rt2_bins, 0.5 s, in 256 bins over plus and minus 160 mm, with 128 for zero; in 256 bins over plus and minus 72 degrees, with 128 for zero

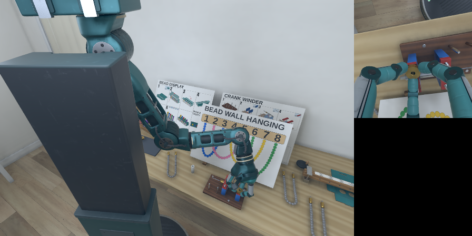R 40 -433 80, 0 0 -100, 90 44 0, 21, tips 0 -19 152, 16 9 152, -16 9 152. Base. Camera -426 -240 738, 83 10 -56, 10 -99 -3

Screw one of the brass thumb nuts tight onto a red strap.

0 128 128 128 127 128 55 246 128 125 129 132 130 130 124 130 130 128 128 128
